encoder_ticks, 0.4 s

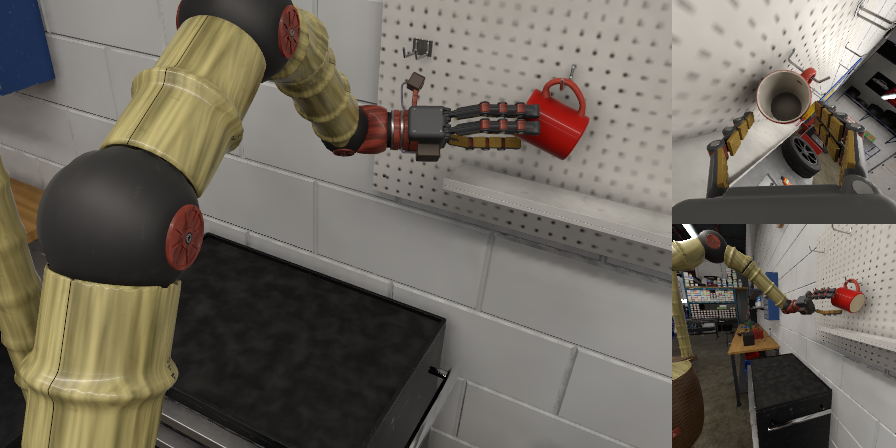R joints -56 28 26 76 -102 79 -90, 663 463 516, 95 -31 2, -24 -69 68, 97. Torso joints 487. Camera 146 -313 896, 23 82 -53, 97 -26 2
1409,2367,2344,2918,893,2947,1018,97,487

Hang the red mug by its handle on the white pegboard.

1337,2301,2374,2997,939,3005,1056,125,487
